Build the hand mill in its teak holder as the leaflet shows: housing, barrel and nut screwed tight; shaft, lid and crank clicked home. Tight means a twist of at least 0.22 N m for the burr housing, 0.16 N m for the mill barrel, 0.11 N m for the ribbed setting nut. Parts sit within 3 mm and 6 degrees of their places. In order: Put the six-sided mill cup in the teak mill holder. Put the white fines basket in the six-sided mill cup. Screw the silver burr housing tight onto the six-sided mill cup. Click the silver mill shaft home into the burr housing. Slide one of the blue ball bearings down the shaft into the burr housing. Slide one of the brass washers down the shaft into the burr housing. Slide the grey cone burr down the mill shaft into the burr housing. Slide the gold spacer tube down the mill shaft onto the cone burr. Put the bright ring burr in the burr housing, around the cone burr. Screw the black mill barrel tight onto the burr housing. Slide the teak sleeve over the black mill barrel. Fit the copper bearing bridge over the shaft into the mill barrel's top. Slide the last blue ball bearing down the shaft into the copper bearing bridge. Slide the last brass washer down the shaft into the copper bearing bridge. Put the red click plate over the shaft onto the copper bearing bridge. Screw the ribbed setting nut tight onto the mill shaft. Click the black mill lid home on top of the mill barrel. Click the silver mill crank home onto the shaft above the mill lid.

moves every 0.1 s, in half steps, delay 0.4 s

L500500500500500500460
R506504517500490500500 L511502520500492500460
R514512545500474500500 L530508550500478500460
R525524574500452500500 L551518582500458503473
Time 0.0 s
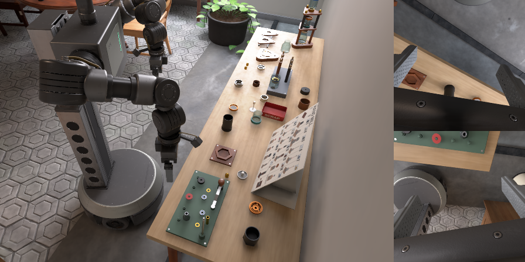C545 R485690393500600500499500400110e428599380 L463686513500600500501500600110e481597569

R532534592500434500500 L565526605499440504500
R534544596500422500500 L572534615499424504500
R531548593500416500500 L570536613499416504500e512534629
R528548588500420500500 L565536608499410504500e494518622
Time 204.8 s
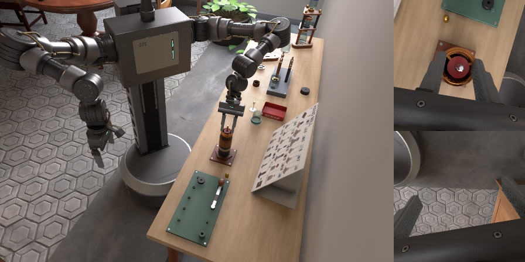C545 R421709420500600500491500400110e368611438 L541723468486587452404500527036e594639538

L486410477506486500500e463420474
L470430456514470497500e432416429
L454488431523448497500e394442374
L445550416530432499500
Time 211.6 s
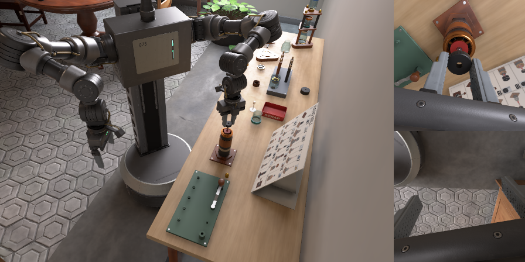C545 R421709420500600500491500400110e368611437 L541715470500600500592500539030e575624517

L500530500
L501522501
hold
hold
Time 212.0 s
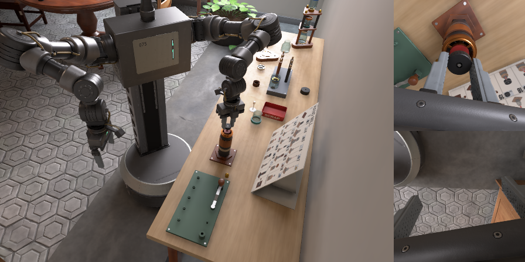C545 R421709420500600500491500400110e368611437 L541719470500600500592500539030e575628516

hold
hold
L500504500500524500500
L500504500500554500500e493488499
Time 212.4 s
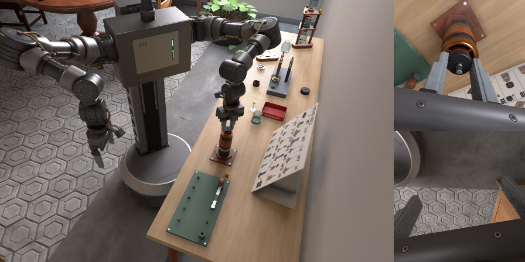C545 R421709420500600500491500400110e368611437 L541722470500600500592500539030e575629515

L501504501500590500500
L501504501500614500500
L501504501500628500500
L500504500500632500500e487482496
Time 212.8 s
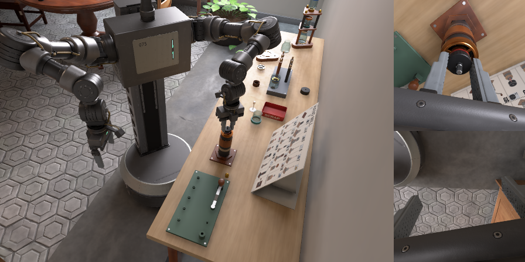C545 R421709420500600500491500400110e368611437 L541722470500600500597500525030e575628515

L500504500500632500500
L500504500500632500500e486478497
L503502500500632500500
L501502499500632500500e483478497
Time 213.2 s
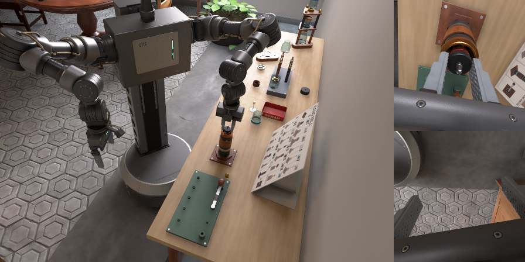C545 R421709420500600500491500400110e368611438 L542722470500600500585500447030e574625515

L500502500500634500500e492492497
L500502500500632500500
L500502500500632500500
L500502500500632500500e500504497
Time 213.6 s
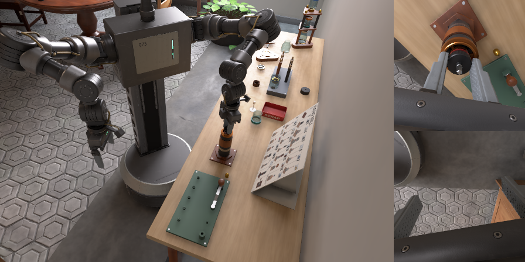C545 R421709420500600500491500400110e368611438 L542722470500600500513500401030e571621515

L500502500500632500500
L500502500500634500500e501506499
L500502500500632500500e499502499
L500502500500632500500
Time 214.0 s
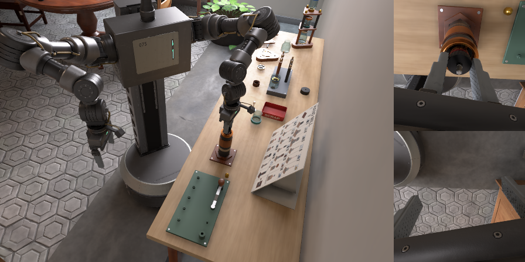C545 R421709420500600500491500400110e368611438 L542722470500600500431500427030e570620515

L500502500500632500500e499500499
L500502500500630500500
L500502500500632500500e499498499
L499502501500630500500e503504500
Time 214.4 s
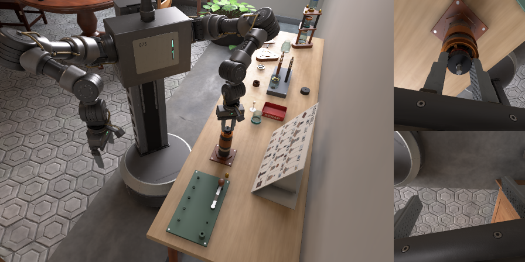C545 R421709420500600500491500400110e368611438 L541722470500600500400500509030e570620514

L499502501500632500500
L500502500500630500500e503504500
L500502500500630500500
L500502500500626500500
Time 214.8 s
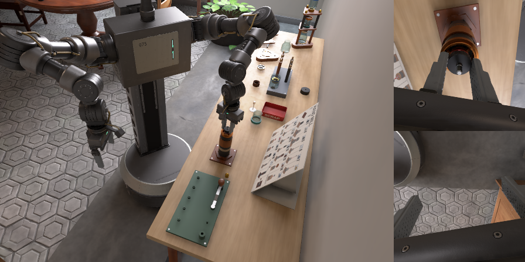C545 R421709420500600500491500400110e368611437 L541722470500600500454500589030e570620514

L501502501500608500500
L500502500500580500500
L500502500500546500500
hold
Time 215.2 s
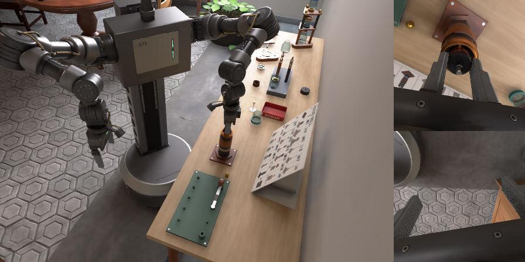C545 R421709420500600500491500400110e369611437 L541722470500600500537500593030e569619514

hold
hold
L500502500500500500510
hold
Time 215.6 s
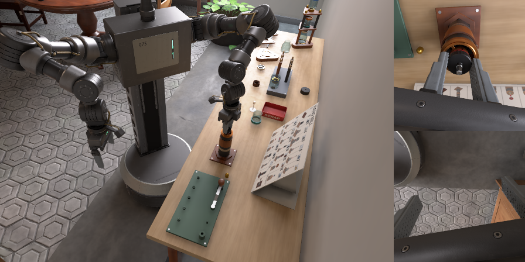C545 R421709420500600500491500400110e369611437 L541722470500600500561500579030e568618514

hold
hold
L500498500500486500500
L500498500500462500500
L500498500500430500500
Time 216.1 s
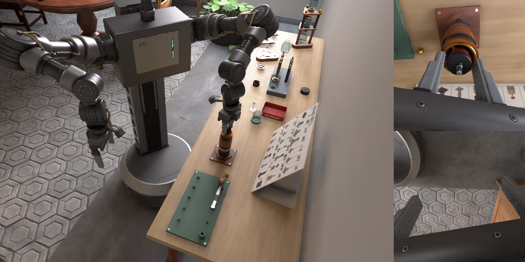C545 R421709420500600500491500400110e369611437 L541722470500600500562500579040e568618514

L500500500500402500500
L500500500500382500500
L500500500500374500500
L500498500500372500500
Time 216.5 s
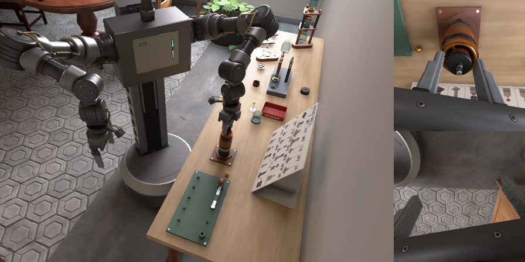C545 R421709420500600500491500400110e368611437 L541722470500600500548500588040e569619514

L500500500500370500500
L500500500499370499500e510518501
L500502500500370500500
L500500500500372500500
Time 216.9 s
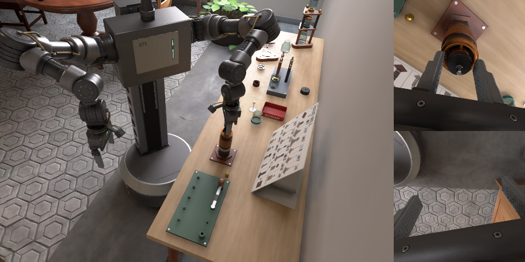C545 R421709420500600500491500400110e368611437 L541722470500600500471500596040e572624515

L501500499500372500500
L503500500500372500500e506514500
L503500500500372500500
L500498500500372500500e499502499
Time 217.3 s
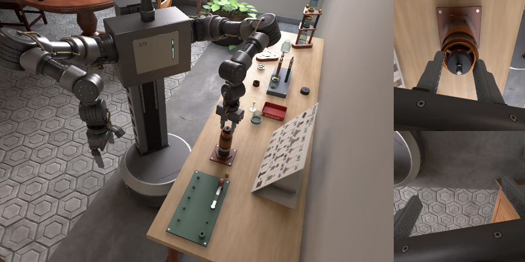C545 R421709420500600500491500400110e368611438 L541722470500600500408500539040e575628515

L499500501501372499500e499498499
L499498501501372499500
L500500503500370500500e501502501
L501500501500370500500e500496503
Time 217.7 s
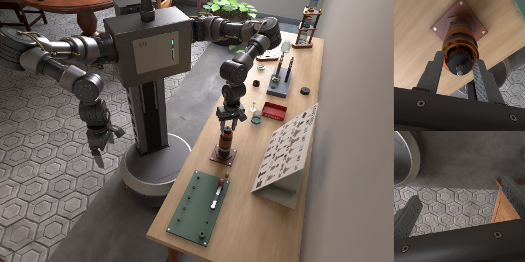C545 R421709420500600500491500400110e368611437 L542722470500600500411500455040e576630515

L501500501500372500500
L500500503500372500500e503506500
L499500501500372500500e500498500
L500498500500372500500
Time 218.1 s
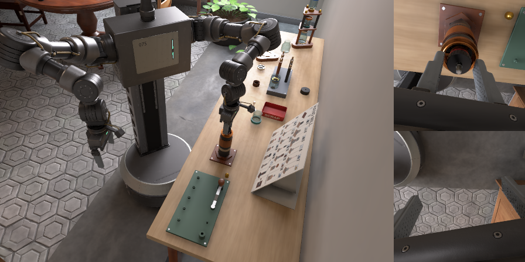C545 R421709420500600500491500400110e368611438 L542722470500600500477500403040e576630515

L500498500500370500500e499504499
L499500501500370500500e496494499
L500500500500372500500
L499498501500386500500e500500500
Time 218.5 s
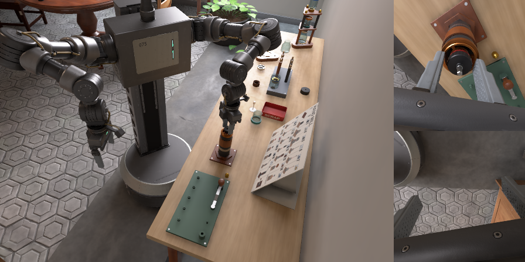C545 R421709420500600500491500400110e369611437 L542722470500600500559500420040e576630515

L500500503500408500500
L500498500500440500483
L500500500500470500500
hold
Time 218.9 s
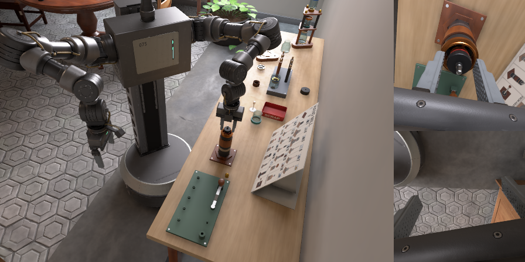C545 R421709420500600500491500400110e368611437 L542722470500600500600500494040e576631515

hold
hold
L500500500500500500492
L500500500500514500500
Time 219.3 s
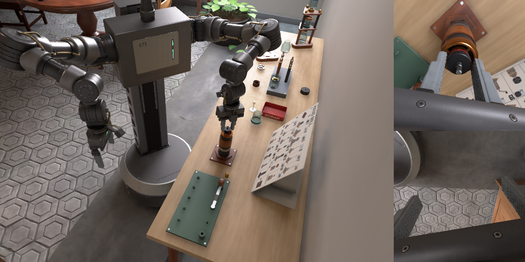C545 R421709420500600500491500400110e368611438 L541722470500600500595500530030e576631515

L500500500500538500500
L500500500500570500500
L500500500500602500500e494484500
L500500500500620500500
L500500500500628500500
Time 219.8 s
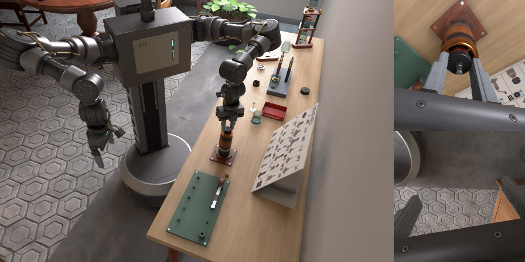C545 R421709420500600500491500400110e368611438 L541722470500600500597500524030e576631515

L500500500500630500500e490480499
L501502499500632500500
L500502500500630500500e487476499
L500500500500630500500
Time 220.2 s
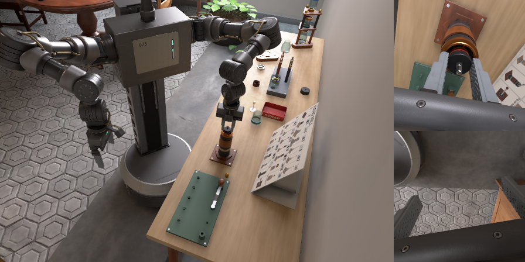C545 R421709420500600500491500400110e369611437 L542722470500600500590500457030e575628515

L500502500500632500500
L500502500500632500500e486480497
L500502500500630500500
L500502500500630500500
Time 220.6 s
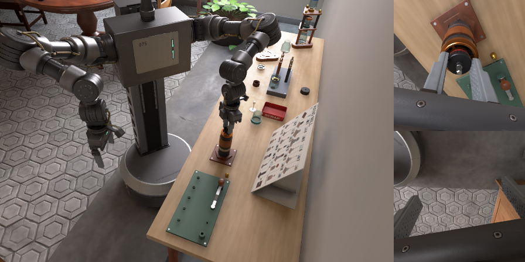C545 R421709420500600500491500400110e369611437 L542722470500600500524500403030e573624515

L500502500500630500500e494498497
L500502500500632500500
L500502500500632500500e501506499
L499502501500632500500
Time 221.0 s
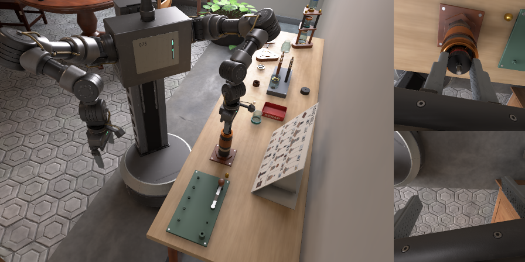C545 R421709420500600500491500400110e369611437 L542722470500600500439500421030e570620515

L499502501500632500500
L499502501500630500500e501504499
L499502501500630500500
L500502500500632500500e501504499
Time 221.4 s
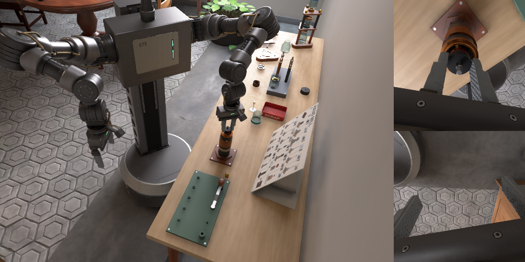C545 R421709420500600500491500400110e368611438 L541722470500600500400500497030e570620514

L501502501500632500500e503504500
L501502501500630500500
L501502501500630500500e504506501
L501502501500632500500
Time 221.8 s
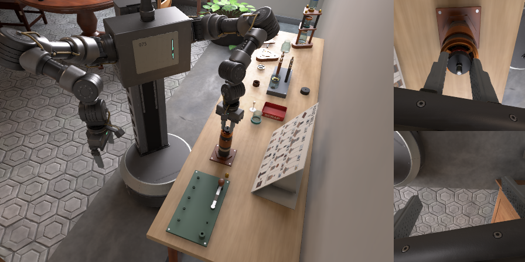C545 R421709420500600500491500400110e368611437 L541722470500600500435500576030e570619514

L501502501500618500500
L501502501500594500500
L500502500500560500500
L500500500500530500500
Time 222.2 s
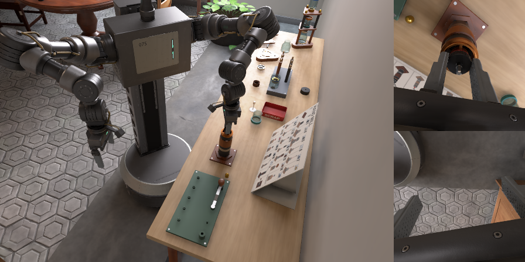C545 R421709420500600500491500400110e368611437 L541722470500600500528500596030e570620515

hold
hold
L500500500500500500500
L500500500500500500510
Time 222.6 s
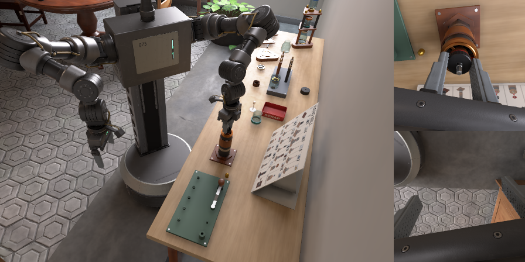C545 R421709420500600500491500400110e368611437 L541722470500600500568500573030e569618514

hold
hold
hold
L500500500500496500500
L500500500500476500500
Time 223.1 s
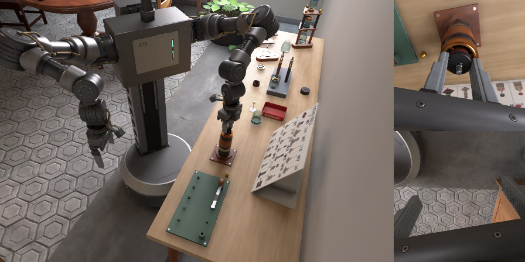C545 R421709420500600500491500400110e368611437 L541722470500600500569500572032e569618514

L500500500500448500500
L500500500500414500500
L500500500500386500500
L500500500500374500500
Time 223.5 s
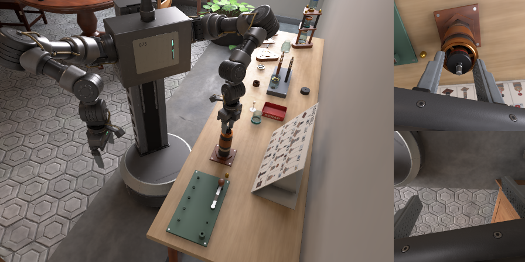C545 R421709420500600500491500400110e368611437 L541722470500600500565500576040e569618514

L501500499500370500500
L500500500500370500500e508518500
L500500500500370500500
L500500500500370500500
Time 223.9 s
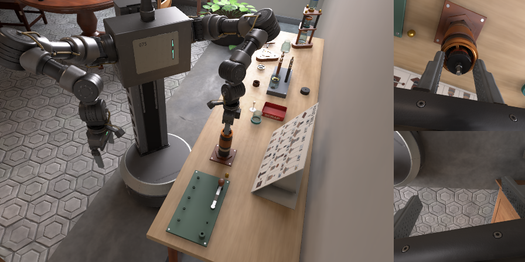C545 R421709420500600500491500400110e368611437 L541722470500600500501500600040e572622515

L500500500500370500500
L501500499500370500500
L501502499501368499500e507516499
L500500500501370499500
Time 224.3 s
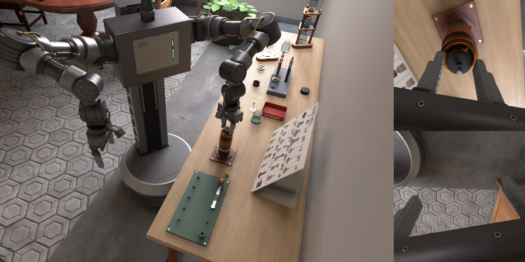C545 R421709420500600500491500400110e368611438 L541722470500600500417500556040e574626515

L500500500500370500500e503508500
L501500501500370500500e503500503
L501500501500370500500
L500498503500370500500e501500501
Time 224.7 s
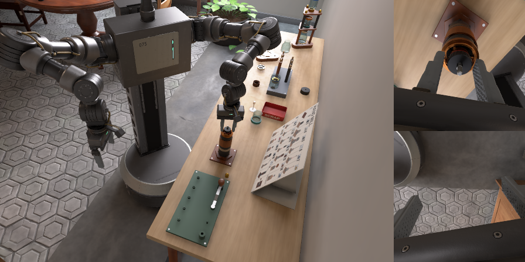C545 R421709420500600500491500400110e369611437 L542722469500600500402500481040e575630515

L500500503500368500500e497494500
L501498501501368499500
L500500500501370499500e499500499
L500502500500370500500e496496499
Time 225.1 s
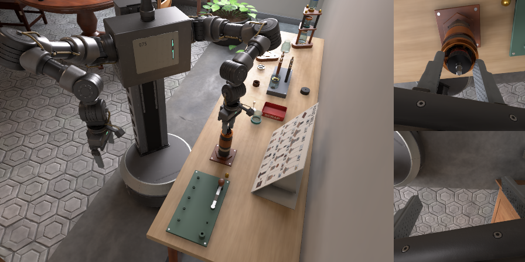C545 R421709420500600500491500400110e368611437 L542722470500600500453500412040e576631515

L500500500500368500500
L499498501500370500500e501500501
L500500503500368500500e500498500
L499500501500370500500
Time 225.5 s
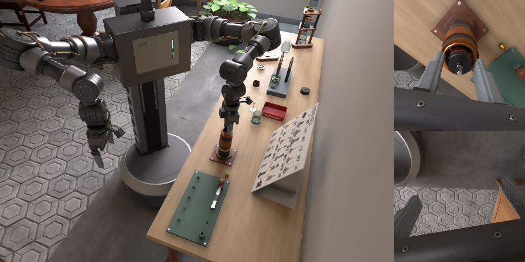C545 R421709420500600500491500400110e368611438 L542722470500600500539500408040e576630515

L499500501500372500500e501508499
L500500500500392500500
L500498500500422500483
L500500500500456500500
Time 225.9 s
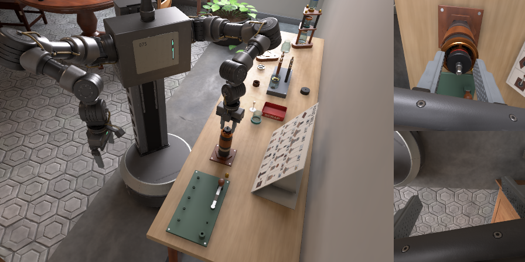C545 R421709420500600500491500400110e369611437 L541722470500600500598500482040e576630515

hold
hold
L500500500500504500500
L500500500500526500492
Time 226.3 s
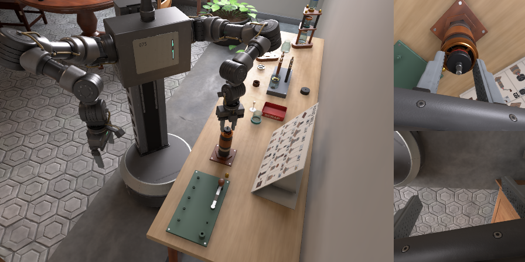C545 R421709420500600500491500400110e368611438 L541722470500600500596500528031e577632515

L500500500500552500500
L500500500500588500500
L500500500500612500500e493484499
L500500500500628500500
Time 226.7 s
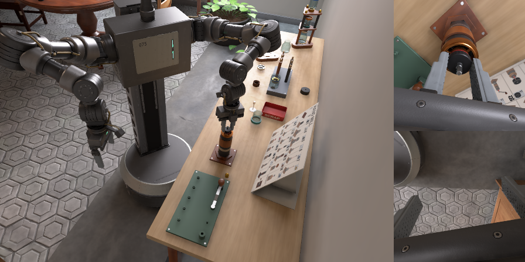C545 R421709420500600500491500400110e368611438 L541722470500600500597500525030e577632515

L500500500500630500500e489474500
L500500500500630500500
L500500500500630500500
L500500500500632500500e490480499
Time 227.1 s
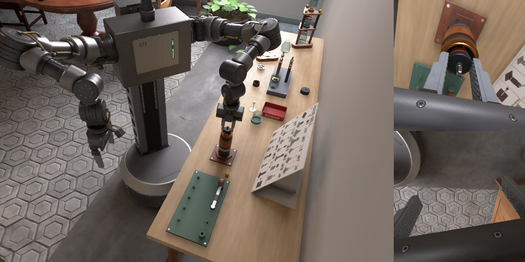C545 R421709420500600500491500400110e369611437 L542722470500600500590500457030e575630515

L500500500500632500500
L500500500501632501500
L500500500501632501500e486480497
L500500500500630500500
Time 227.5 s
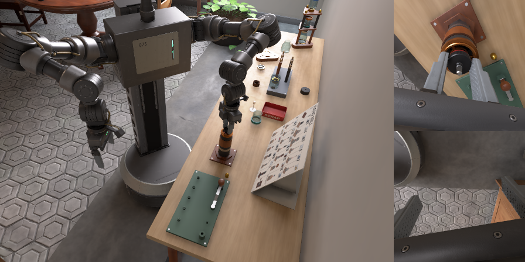C545 R421709420500600500491500400110e368611438 L542722470500600500524500403030e574626515

L500500500500632500500
L499500501500630500500e494496497
L500500500500630500500
L499500501500630500500e499500499
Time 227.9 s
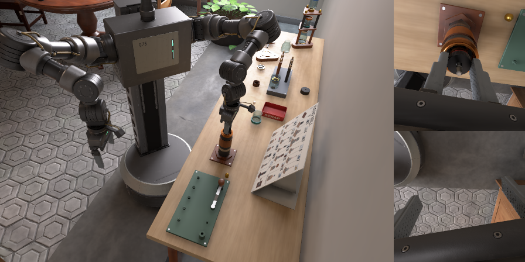C545 R421709420500600500491500400110e368611437 L542722470500600500439500421030e571621515

L499500501500630500500e499502499
L499500501500632500500
L500500500500630500500e500502500
L499500501500630500500
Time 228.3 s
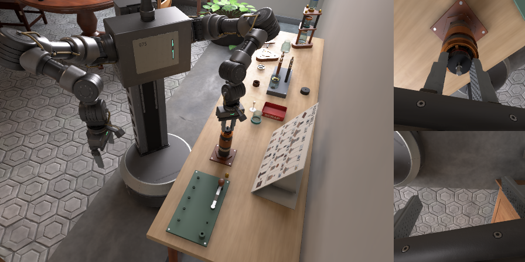C545 R421709420500600500491500400110e369611437 L542722470500600500400500497030e570620514

L499500501500630500500e500500500
L500500503500632500500e503504500
L501500501500632500500
L501502501501632501500
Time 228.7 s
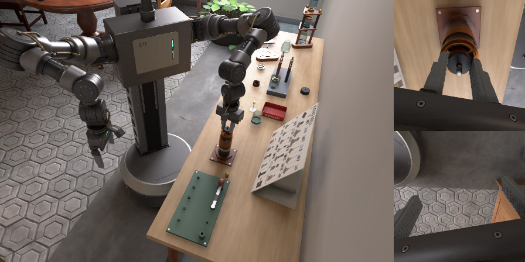C545 R421709420500600500491500400110e368611438 L541722470500600500434500575030e570620514

L501500501500626500500
L499500501500606500500
L501500501500580500500
L500500500500544500500
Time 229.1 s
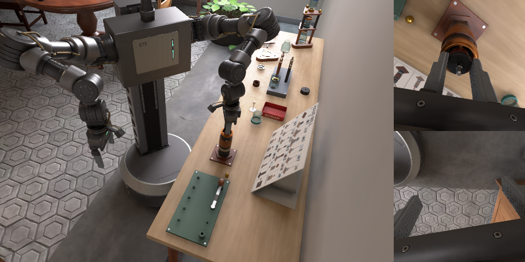C545 R421709420500600500491500400110e368611437 L541722470500600500518500598030e570620514

L500500500500518500500
hold
hold
L500500500500498500510
